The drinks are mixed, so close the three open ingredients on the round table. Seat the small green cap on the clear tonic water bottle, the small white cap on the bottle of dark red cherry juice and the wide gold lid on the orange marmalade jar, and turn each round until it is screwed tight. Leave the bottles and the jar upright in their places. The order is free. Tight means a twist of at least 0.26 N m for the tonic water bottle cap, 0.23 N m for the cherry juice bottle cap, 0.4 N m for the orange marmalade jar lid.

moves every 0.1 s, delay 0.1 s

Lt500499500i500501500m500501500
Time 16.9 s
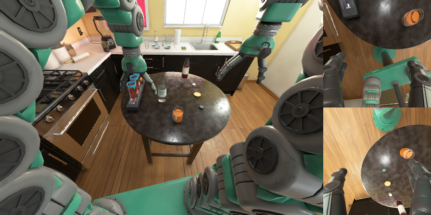C544 R576558348500600500403500524126t500425646i512574647m488574647e557497289 L472573349500600500597500476126t500575645i512426647m488426647e455503288

R500502503500503500500t500503501i500498501m500498501 L500503503500503500500t500497501i500502501m500502501
R500506509501507500500t500507503i500495502m500495502 L500508508500508500500t500489504i500508503m500508503
R500512521502514500500t500503500i500498500m500498500 L500516518500516500500t500495500i500505500m500505500
R500519533504521500500t500511504i500491503m500491503 L499525529500525500500
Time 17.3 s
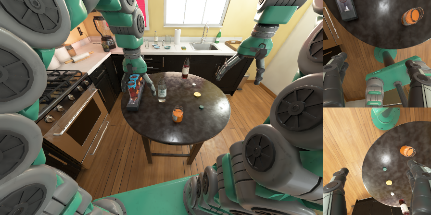C544 R576560351500600501405500531125t500429647i512571648m488571648e557497291 L472575351500600500595500469122t500569648i512430648m488430648e455504290

R501527544505529500500t500498498i500501499m500501499 L499533539500533500500t500496497i500506498m500506498
R501532550506535501500t500501498i500498499m500498499 L499538545501540500500t500492499i500509499m500509499
R501535555507538502500t500504497i500494498m500494498 L499543549501543500500t500491499i500510499m500510499
R500535556507539503500t500506502i500496501m500496501 L499544550501545499500t500492500i500511500m500511500
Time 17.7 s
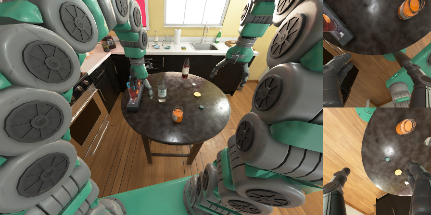C544 R576571369501600506426496567118t500432646i512567648m488567648e556501303 L472589367500600499569499427105t500562646i512440647m488440647e455511305

R500535556507539503500t500518503i500487502m500487502 L498544551501545499500t500493500i500512500m500512500
R501535557508539503500t500501499i500499499m500499499 L498544550502545500500t500494500i500512500m500512500
R501535556508539504500t500503497i500495498m500495498 L499542546502542500500t500494500i500512500m500512500
R501535557509538506500t500501498i500502499m500502499 L499536541502537500500t500493500i500512500m500512500
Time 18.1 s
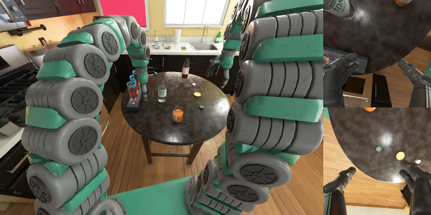C545 R576585393503599514473487595099t500442648i512559648m488559648e555509321 L471607388500600499512499401083t500554646i512453647m488453647e456524326

R500536557509538507500t500509501i500493501m500493501 L499529532501529500500t500492500i500512500m500512500
R501535556509538507500t500498499i500499499m500499499 L499519522502520500500t500491500i500512500m500512500
R500536556508538507500t500501499i500494499m500494499 L500510513502511499500t500491500i500505500m500505500
R501535557509538508500t500505499i500492499m500492499 L500503505t500491500i500505500m500505500
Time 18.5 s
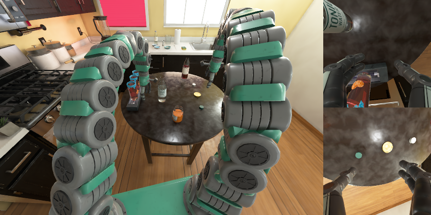C545 R577600416503598522527478594093t500445646i512555647m488555647e556519339 L471618399500600499476499403060t500544646i512467647m488467647e458535339

R500535557509538509500t500509500i500489500m500489500 L500500501501501500500t500489500
R501535556510537510500t500509500i500489500m500489500 Lt500495499i500505499m500505499
R501536557510537511500t500507500i500489500m500489500 Lt500484497i500514497m500514497
R500535557510537511500t500505500i500495500m500495500 Lt500496500i500499500m500499500
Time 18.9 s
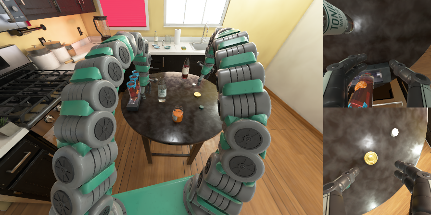C545 R577614440505595530573477564073t500454646i512544647m488544647e558533357 L471618400500600500474500404045t500534645i512472646m488472646e458535340

R501536556510536512500t500505500i500495500m500495500 Lt500490498i500504499m500504499
R500534556510535513500t500506500i500495500m500495500 Lt500504501i500493501m500493501
R500532552509533513500t500510500i500495500m500495500 Li500496501m500496501
R500531547509530512500t500505500i500495500m500495500
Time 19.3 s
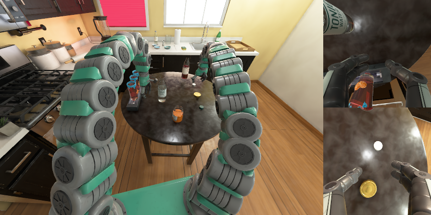C544 R577628463506593537598487517060t500460646i512537647m488537647e564550373 L471618400500600500474500403037t500527644i512474646m488474646e458535340

R500524538508524510500t500505500i500495500m500495500 Lt500502501
R500517526506516507500t500505500i500495500m500495500e505526515
R500509515504509504500t500510498i500494499m500494499
R500505506t500502500i500497500m500497500
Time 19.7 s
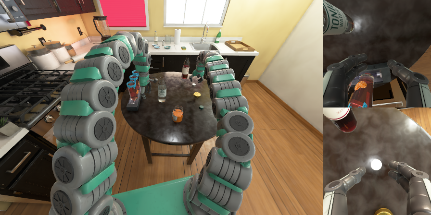C545 R577636476506590542599499487047t500468646i512531647m488531647e568566384 L471618400500600500474500403043t500531646i512471647m488471647e458535340

Rt500500499i500499500m500499500
Rt500498500
R500500500t500499500
R500502500
